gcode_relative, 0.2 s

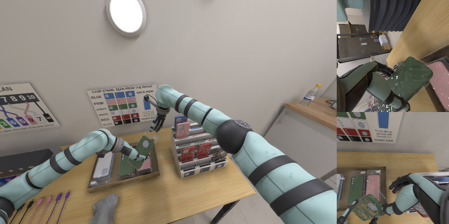R 517 130 276, -51 43 -75, 72 -25 -64, 38, tips 12 13 105, 20 64 105, 5 64 105. L 436 187 196, 67 -25 -70, 48 86 16, 76, tips 12 5 104, 18 -83 105, 3 -84 105. Base. Head 6 32. Camera 109 12 675, 82 9 -57, 11 -99 0

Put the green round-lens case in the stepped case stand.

T1 G91 G1 X-13.2 Y10.0 Z-17.3 A-0.1 B0.3 C-0.5 S29.6
T1 M100 (thumb) 0.1 3.7 0.1
T1 M100 (index) 0.0 -4.0 0.0
T1 M100 (middle) 0.0 -4.2 0.0
T2 G91 G1 X0.0 Y0.0 Z0.0 A0.0 B0.0 C0.0 S61.0
